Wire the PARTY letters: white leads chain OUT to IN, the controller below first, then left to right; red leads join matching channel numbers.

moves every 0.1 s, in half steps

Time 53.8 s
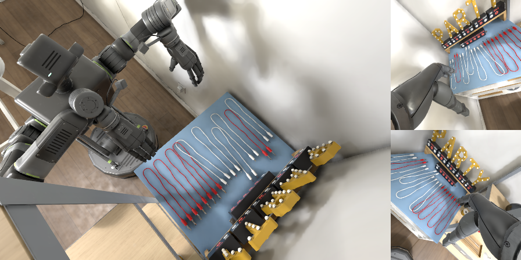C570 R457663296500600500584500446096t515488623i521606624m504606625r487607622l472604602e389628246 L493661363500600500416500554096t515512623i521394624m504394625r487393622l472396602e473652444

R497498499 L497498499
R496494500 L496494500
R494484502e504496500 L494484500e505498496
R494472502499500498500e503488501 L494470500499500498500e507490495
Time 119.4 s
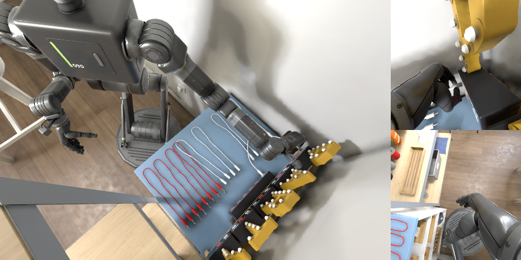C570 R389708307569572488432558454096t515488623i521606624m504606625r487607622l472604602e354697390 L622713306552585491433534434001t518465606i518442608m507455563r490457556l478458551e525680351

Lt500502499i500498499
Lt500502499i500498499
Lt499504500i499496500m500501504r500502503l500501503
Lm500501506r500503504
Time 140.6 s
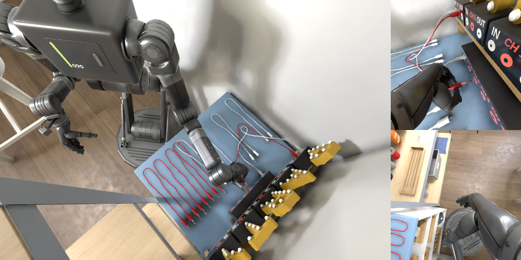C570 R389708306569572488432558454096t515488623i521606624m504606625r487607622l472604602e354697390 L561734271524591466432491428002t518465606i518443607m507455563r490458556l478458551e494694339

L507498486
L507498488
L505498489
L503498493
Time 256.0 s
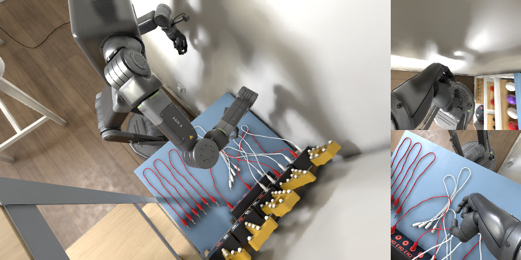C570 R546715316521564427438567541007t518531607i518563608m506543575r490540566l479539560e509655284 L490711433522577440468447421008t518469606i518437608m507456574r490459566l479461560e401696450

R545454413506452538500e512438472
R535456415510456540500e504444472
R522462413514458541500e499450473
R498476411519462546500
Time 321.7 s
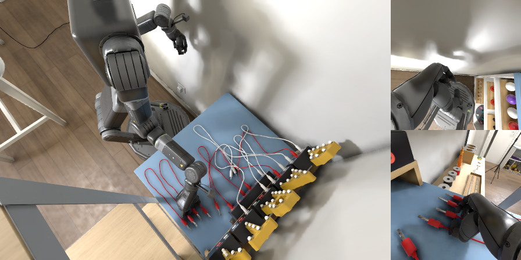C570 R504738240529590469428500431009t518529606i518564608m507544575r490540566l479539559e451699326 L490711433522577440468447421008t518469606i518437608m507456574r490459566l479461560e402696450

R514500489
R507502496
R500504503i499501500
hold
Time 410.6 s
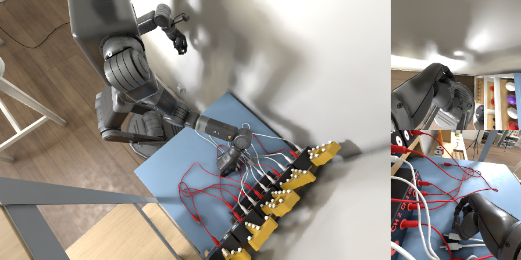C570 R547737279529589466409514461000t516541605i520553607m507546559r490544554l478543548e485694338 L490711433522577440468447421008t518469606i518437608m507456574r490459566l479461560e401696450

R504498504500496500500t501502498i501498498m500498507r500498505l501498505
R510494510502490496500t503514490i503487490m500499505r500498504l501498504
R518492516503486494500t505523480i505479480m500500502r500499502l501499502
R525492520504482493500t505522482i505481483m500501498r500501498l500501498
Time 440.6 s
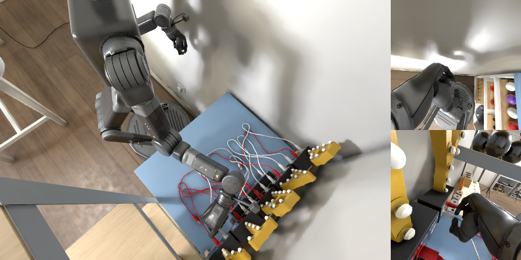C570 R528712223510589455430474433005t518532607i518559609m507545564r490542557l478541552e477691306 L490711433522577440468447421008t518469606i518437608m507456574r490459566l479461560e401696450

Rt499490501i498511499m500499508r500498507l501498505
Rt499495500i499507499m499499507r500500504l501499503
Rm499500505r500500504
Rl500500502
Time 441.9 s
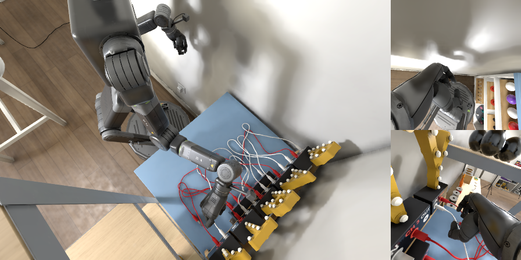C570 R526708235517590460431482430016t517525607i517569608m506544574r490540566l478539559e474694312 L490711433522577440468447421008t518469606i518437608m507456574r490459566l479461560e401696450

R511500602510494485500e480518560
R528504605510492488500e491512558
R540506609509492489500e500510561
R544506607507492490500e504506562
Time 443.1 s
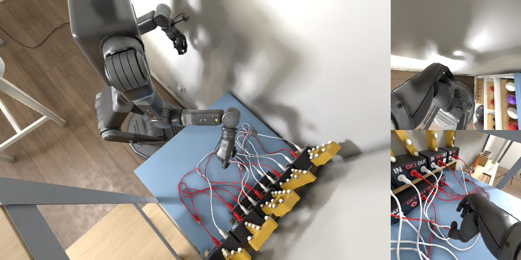C570 R548723293536590477446500416016t517525607i517569608m506544574r490540566l478539559e469698337 L490711433522577440468447421008t518469606i518437608m507456574r490459566l479461560e401696450

R519546523501494501500
R512530510500496500500
R507516502
hold
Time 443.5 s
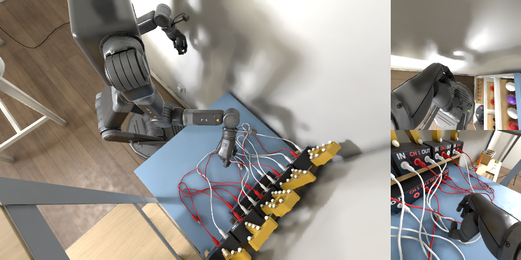C570 R550728295536591478447500415016t517525607i517569608m506544574r490540566l478539559e469698338 L490711433522577440468447421008t518469606i518437608m507456574r490459566l479461560e401696450

hold
hold
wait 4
R509506497t501504500i501497500
R516514496t501505500i501495500
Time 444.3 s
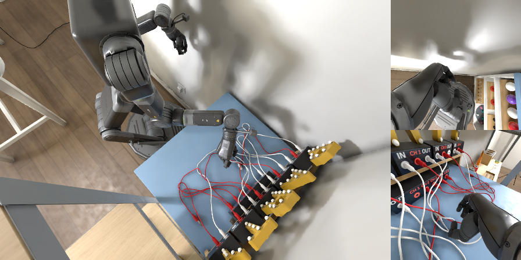C570 R551729294536591478447500415014t517527607i517567608m506544574r490540566l478539559e469698337 L490711433522577440468447421008t518469606i518437608m507456574r490459566l479461560e401696450

R521522496t500502499i500498499
R521526496t501508496i501492496m500500498r500500498l501500499
R517528498t500501500i500498500m500500501r500500501l501500500e510500490
R510526499t500504498i501494498m500500499r500500499l500500499e503500483
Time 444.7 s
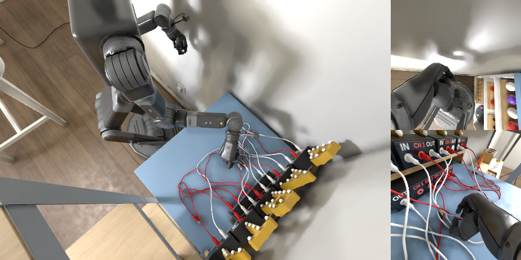C570 R554734293536591478447500415005t518533605i518562606m506543573r490540565l479539559e472698336 L490711433522577440468447421008t518469606i518437608m507456574r490459566l479461560e401696450

R503524500t500497502i500502502m500500501r500500501l500500501e499500482
R501518499t500498501e499500482
R501512501i499503502
hold
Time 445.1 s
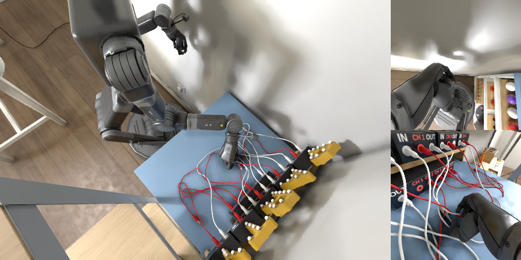C570 R555738293536590478447500415008t518530606i518563608m506543574r490540566l479539560e472698333 L490711433522577440468447421008t518469606i518437608m507456574r490459566l479461560e401696450

R501500501
hold
hold
Rt500505500i501495500
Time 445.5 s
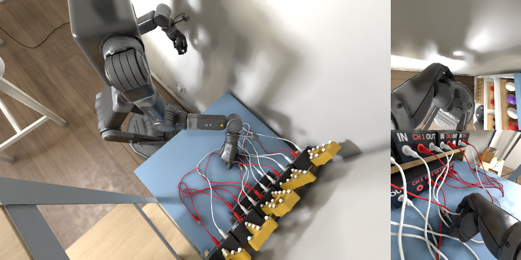C570 R555738293536591478447500415008t518530606i518564608m506543574r490540566l479539560e472698333 L490711433522577440468447421008t518469606i518437608m507456574r490459566l479461560e401696450

hold
Ri501495500
Ri501495500
Ri500495500
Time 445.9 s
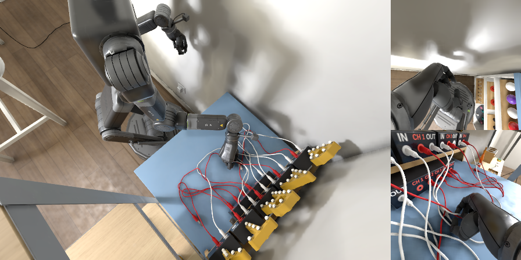C570 R555738293536591478447500415000t518535606i519557608m506543574r490540566l479539560e472698333 L490711433522577440468447421008t518469606i518437608m507456574r490459566l479461560e401696450

Rt500501500i500495500
Rt500502500i500495499
Rt500503500i501495499
Rt500504500i501495499
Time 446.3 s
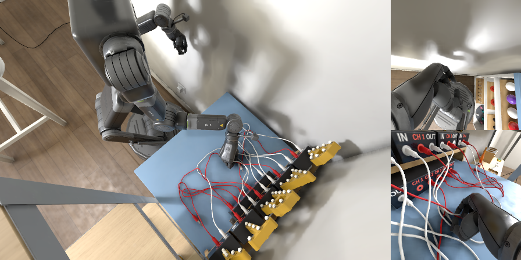C570 R555738293536591478447500415000t518537607i519552608m506543574r490540566l479539560e472698333 L490711433522577440468447421008t518469606i518437608m507456574r490459566l479461560e401696450

Rt500504500i501496499
Rt500504500i501496499
Rt500502499i500498499
Rt500504497i500495497m500500498r500500498l500500498
Rt500506496i500494496m500500497r500500497l501500497
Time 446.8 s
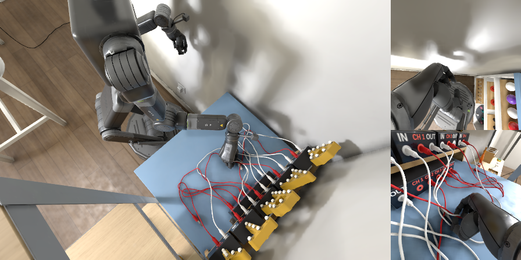C570 R555738293536591478447500415000t518538607i519551608m506543574r490540566l478539559e472698333 L490711433522577440468447421008t518469606i518437608m507456574r490459566l479461560e401696450

Ri501494496m500500497
Rm500500497r500500497l501501497
Rm500500497r500500497
Rm500500497l500500498
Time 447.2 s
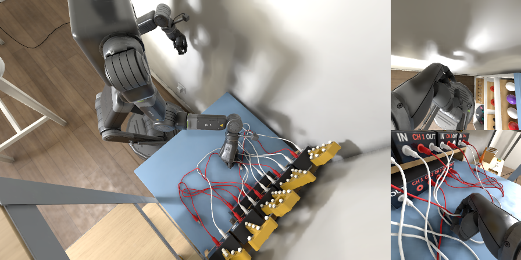C570 R555738293536591478447500415000t518538606i519551608m506544569r490540562l479540555e472698333 L490711433522577440468447421008t518469606i518437608m507456574r490459566l479461560e401696450

Rm500500497r500500497l500500498
Rm500500497l500500498
Rm500500497r500501497l500501498
Rm500500497l500501498
Rr500501498
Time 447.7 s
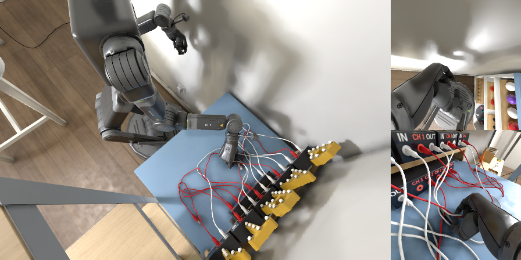C570 R555738293536591478447500415000t518538606i519551608m506544564r490541558l478541552e472698333 L490711433522577440468447421008t518469606i518437608m507456574r490459566l479461560e401696450

R500498500m500501498r500501498l500501499
R497488500500502500500l500501499
R492480497500506500500m500501499r500501499
R485478493500510500500r500502499
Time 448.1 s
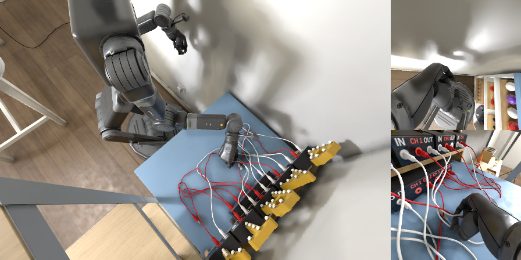C570 R553736293536590477445500416000t518538606i519551608m506545563r490542556l478542551e472698333 L490711433522577440468447421008t518469606i518437608m507456574r490459566l479461560e401696450

R475480488500516500500
R464488482500520500500
R457496480500522500500
R452502479501524501500
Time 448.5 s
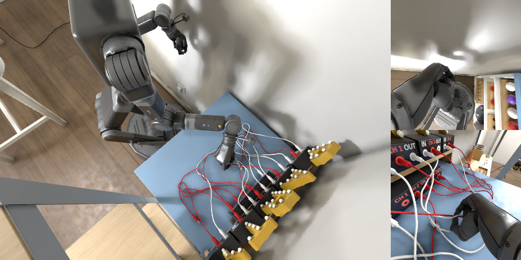C570 R546733289533590473434501425000t518538606i520549607m506545563r490543556l478542551e471698334 L490711433522577440468447421008t518469606i518437608m507456574r490459566l479461560e401696450

R448506480500524503500
R460498481500522500500
R468498484500518500500e490502495
R482498490
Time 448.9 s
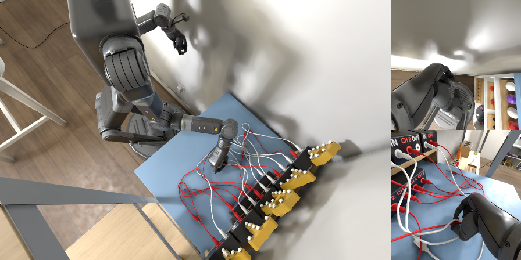C570 R538734285528591469425501434000t517539606i520549607m506545563r490543556l478542551e468699335 L490711433522577440468447421008t518469606i518437608m507456574r490459566l479461560e401696450

R494500497499504501500
hold
hold
hold
hold
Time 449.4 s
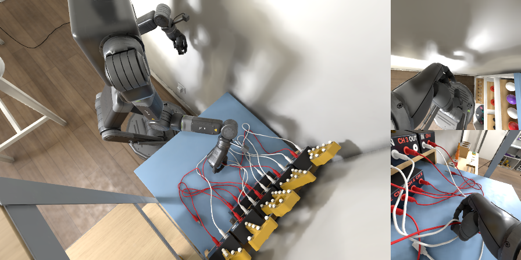C570 R537734284527591468424500435000t517539606i520549607m506545563r490543556l478542551e468699334 L490711433522577440468447421008t518469606i518437608m507456574r490459566l479461560e401696450

R490500495
R476500487500502500500
R462500481499504499500
R457500478499504499500
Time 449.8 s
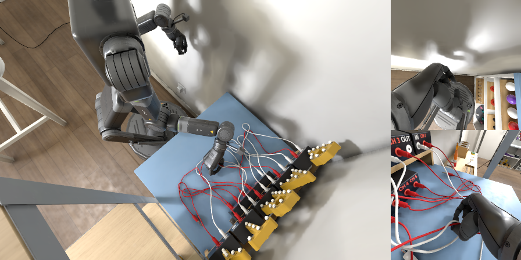C570 R532734281527590467423500437000t517539606i520549607m506545563r490543556l478542551e464699334 L490711433522577440468447421008t518469606i518437608m507456574r490459566l479461560e401696450

R454502478499504499500
R454504478499504499500
R458506479500504500500
R465506481501504499500e471500489
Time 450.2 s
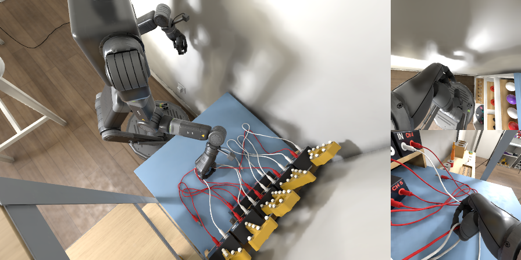C570 R523735277527590466421501439000t517539606i520549607m506545563r490543556l478542551e456700333 L490711433522577440468447421008t518469606i518437608m507456574r490459566l479461560e401696450

R481510488503502497500
R496514496506500497500
R501510501504500499500
hold
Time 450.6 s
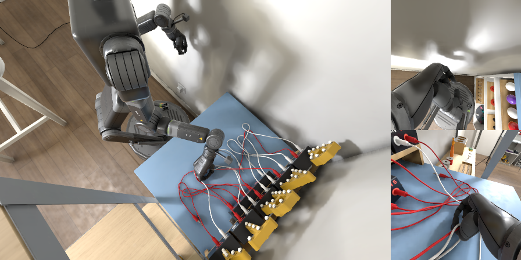C570 R522737276528591469421504439000t517539606i520549607m506545563r490543556l478542551e455700332 L490711433522577440468447421008t518469606i518437608m507456574r490459566l479461560e401696450

hold
hold
hold
R501498501
hold
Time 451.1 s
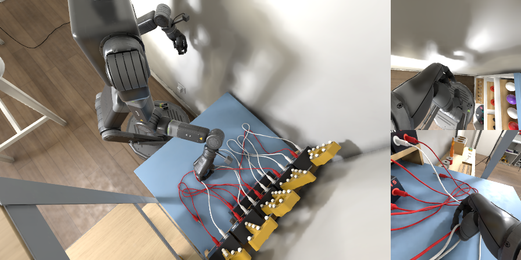C570 R522737276528591469420504440000t517539606i520549607m506545563r490543556l478542551e455700332 L490711433522577440468447421008t518469606i518437608m507456574r490459566l479461560e401696450

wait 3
Rt500501499i500501499m500500502r499499502l501499501
Rt499491501i498513501m500497504r500496503l501498504
Rt499483501i497523501m500499509r500498508l500499505
Rt499482502i497522501m500500506r500499505l500498507
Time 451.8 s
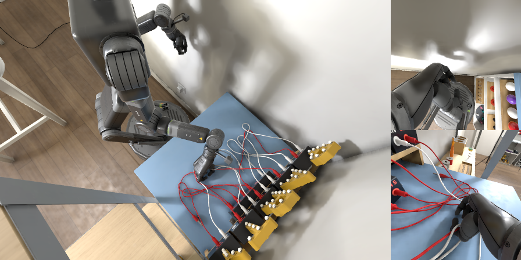C570 R522737276528591469420504439000t517534606i519556607m506543566r490541558l479540553e455700332 L490711433522577440468447421008t518469606i518437608m507456574r490459566l479461560e401696450

Rt500484501i498516499m500500506r500500503l500499506
Rt500490499i499510499m500500504r500500502
Rt500494498r500500502l500500504
Rt500498498i500504500r500500503l500500502
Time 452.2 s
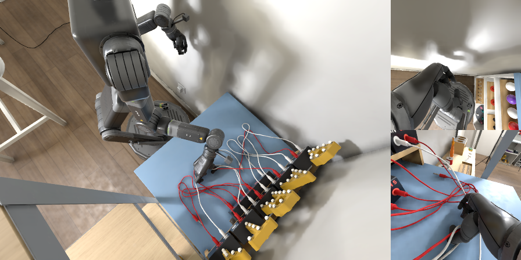C570 R522737276528591469420504439030t517515607i516578607m506543574r490541564l479539560e455700332 L490711433522577440468447421008t518469606i518437608m507456574r490459566l479461560e401696450

Rt500504499i501497500r500500501l500500499
Rt500508498i501493499m500500497r500500497
R503500503t500507499r500500497l501500497
R507500507500500497500m500500497r500500497l501500497
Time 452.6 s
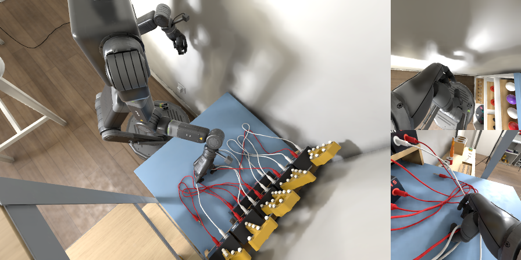C570 R522737276528591469420504440021t517522606i517573606m506543572r490540563l479539558e455700332 L490711433522577440468447421008t518469606i518437608m507456574r490459566l479461560e401696450

R512500513502500496500t500498501i499502501m500500503r500500502l500500501
R517498515503500494500t500496501m500500503r500500502
R518498513
R518496513503500497500t500499500r500500502l500500502
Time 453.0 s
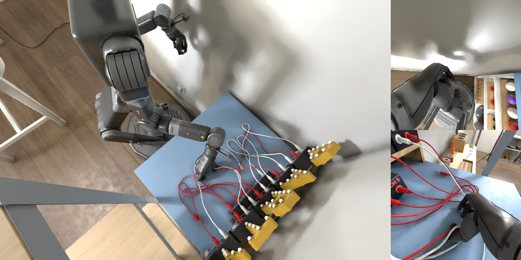C570 R524737278531590470421507440024t516519607i516575607m506543574r490540564l479539559e456700333 L490711433522577440468447421008t518469606i518437608m507456574r490459566l479461560e401696450

R517488515502498496500l500500501
R518476516500496494500e499500493
R517466517499496496500l500500499e495500477
R515458516497496494500e498500477
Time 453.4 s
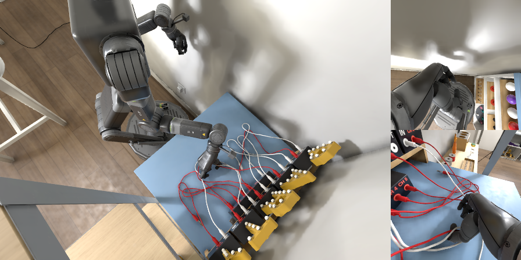C570 R527734281534590471422509438024t516520606i516575607m506543574r490540566l479539560e457700332 L490711433522577440468447421008t518469606i518437608m507456574r490459566l479461560e401696450

R515460513497494494500e500500489
R515464513
R510478507499498499500
R507490504
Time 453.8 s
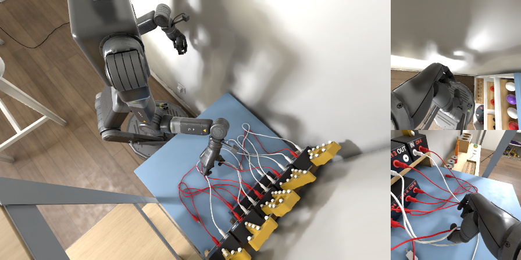C570 R530727283537588471424511436024t516520606i516575607m506543574r490540566l479539559e458700331 L490711433522577440468447421008t518469606i518437608m507456574r490459566l479461560e402696450

hold
hold
hold
R497498497t499495502i499505502
R494498494500500497500t499489509i499510510
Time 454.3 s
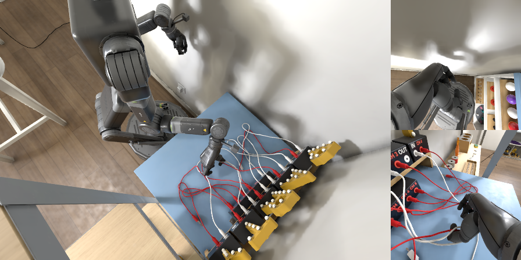C570 R530726283538588471424511436024t516520606i516575607m506543574r490540566l479539559e458700331 L490711433522577440468447421008t518469606i518437608m507456574r490459566l479461560e401696450

R492498488t499487515i499515518
R490498487503502497500t500484515i500513514
R492496486t501482509i500515506
R492496486501502499500t502483502i501514499
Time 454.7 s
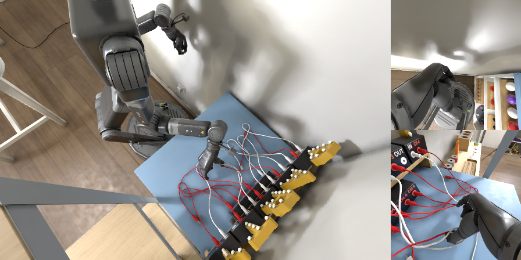C570 R529726281539588471424513437051t515502623i515593625m506543574r490540566l479539559e456700330 L490711433522577440468447421008t518469606i518437608m507456574r490459566l479461560e401696450

R492496486501502499500t499489499
R489496486503502497500i500505499
R490496487502502496500t499498499
R490496487
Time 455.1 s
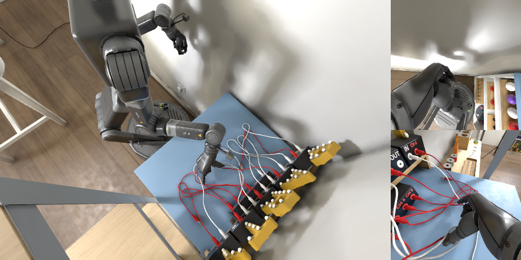C570 R526725277540587472423516438071t515488623i515606624m506543574r490540566l479539559e454699329 L490711433522577440468447421008t518469606i518437608m507456574r490459566l479461560e402696450

R490496487501502499500
R492496486503502497500
R492498486503502497500
R490498487
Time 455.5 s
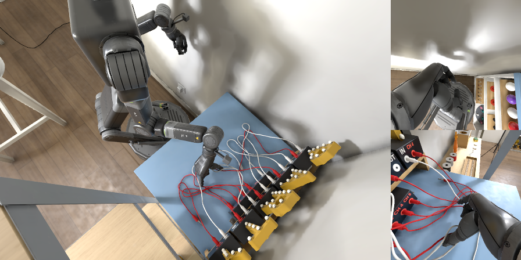C570 R524725274542587473423518439071t515488623i515605624m506543574r490540566l479539559e453699328 L490711433522577440468447421008t518469606i518437608m507456574r490459566l479461560e402696450

R490496487501502499500
R490496487503502497500e489498488
R492494486502502496500
R493492487
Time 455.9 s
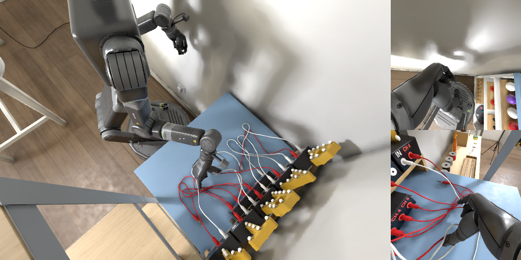C570 R522725272543587474423520440071t515488623i515605624m506543574r490540566l479539559e451699327 L490711433522577440468447421008t518469606i518437608m507456574r490459566l479461560e402696450

R499484493502500496500
R503476497500498494500
R506470500499496493500
R507468499499496493500
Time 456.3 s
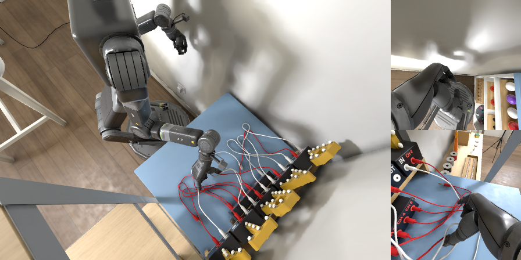C570 R522720270547585474424523439071t515488623i515605624m506543574r490540566l479539559e451699326 L490711433522577440468447421008t518469606i518437608m507456574r490459566l479461560e402696450

R507468499499496493500
R507468499499496493500
R508472500500496494500
R507478502500496494500
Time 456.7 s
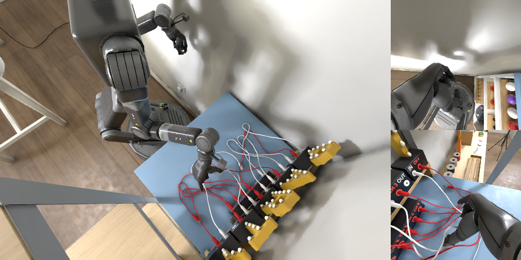C570 R524714270551582476427527437071t515488623i515605624m506543574r490540566l479539559e451699325 L490711433522577440468447421008t518469606i518437608m507456574r490459566l479461560e402696450

R504486502
hold
hold
hold
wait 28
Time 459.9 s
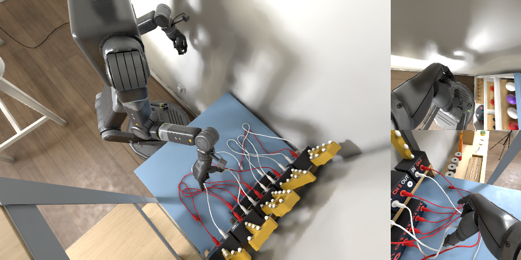C570 R524713270553581476428528436071t515488623i515605624m506543574r490540566l479539559e451699325 L490711433522577440468447421008t518469606i518437608m507456574r490459566l479461560e402696450

R494490500e490498493
R484482498499502499500e485498493
R476474498497502497500
R473474498497502497500
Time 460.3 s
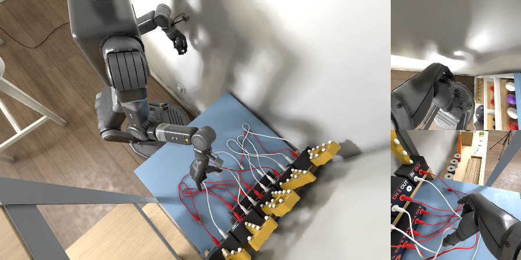C570 R521710269554581475428528437071t515488623i515605624m506543574r490540566l479539559e449699324 L490711433522577440468447421008t518469606i518437608m507456574r490459566l479461560e401696450

R472470496496500498500
R472470496496500498500
R475474496497502497500
R479478498
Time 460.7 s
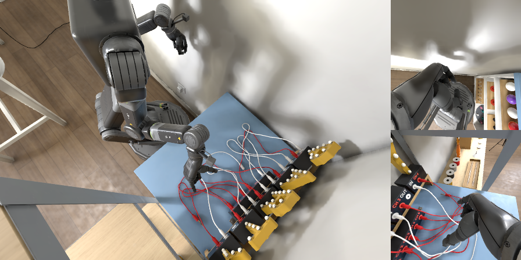C570 R515704268555579473428528437071t515488623i515605624m506543574r490540566l479539559e445698324 L490711433522577440468447421008t518469606i518437608m507456574r490459566l479461560e401696450

R489488500
R496494501
hold
hold
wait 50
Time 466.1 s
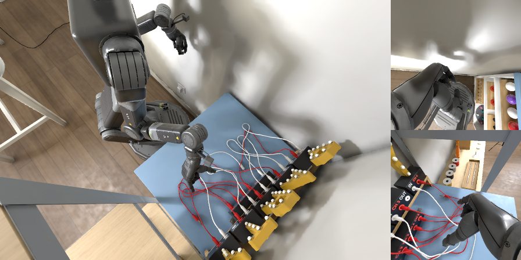C570 R514703268555579473428528437071t515488623i515605624m506543574r490540566l479539559e444698324 L490711433522577440468447421008t518469606i518437608m507456574r490459566l479461560e402696450

R510500507497498500500t500508502i500498501
R518502513496494501500t500514502i500493502
R529504522497492503500t500515500i500489501e507500496
R537506528497490503500t500512495i500488500e511502495
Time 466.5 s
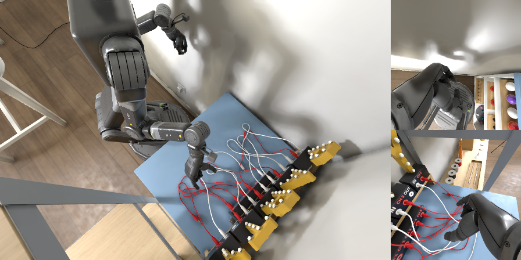C570 R518703271555579473430526433052t515503624i515595626m506543574r490540566l479539559e445698324 L490711433522577440468447421008t518469606i518437608m507456574r490459566l479461560e402696450

R543508531496488504500t500510489i500489495
R543508531496486504500t501511484i500489488
R543506531496488504500t501510487i501488483
R543506531497488503500t501512492i501490487
